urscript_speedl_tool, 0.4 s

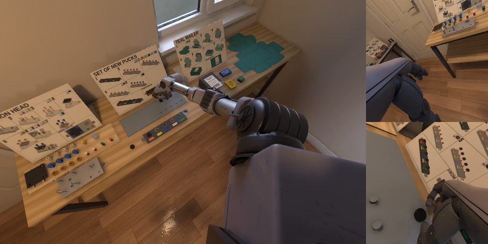R -152 844 607, 0 100 0, -97 0 26, 19, tips 15 23 108, 23 70 109, 5 43 74, -11 40 66, -27 38 59. L -233 678 -322, 0 100 0, 97 0 -25, 96, tips 15 12 123, 26 -105 124, 5 -106 125, -16 -106 122, -40 -102 103. Base. Camera 865, 0 89 45, 100 0 0

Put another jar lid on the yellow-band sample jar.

speedl(in_tool([0.016, 0.005, 0.044, 0.00, 0.00, 0.00]), a=5) # right
rq_move(205) # right
set_thumb([0.000, 0.000, 0.000]) # right
set_index([0.000, 0.000, 0.000]) # right
set_middle([0.000, 0.000, 0.000]) # right
set_ring([0.000, 0.000, 0.000]) # right
set_little([0.000, 0.000, 0.000]) # right
speedl(in_tool([0.000, 0.000, 0.000, 0.00, 0.00, 0.00]), a=5) # left
rq_move(0) # left
set_thumb([0.000, 0.000, 0.000]) # left
set_index([0.000, 0.000, 0.000]) # left
set_middle([0.000, 0.000, 0.000]) # left
set_ring([0.000, 0.000, 0.000]) # left
set_little([0.000, 0.000, 0.000]) # left
set_base([0.000, 0.000, 0.000])
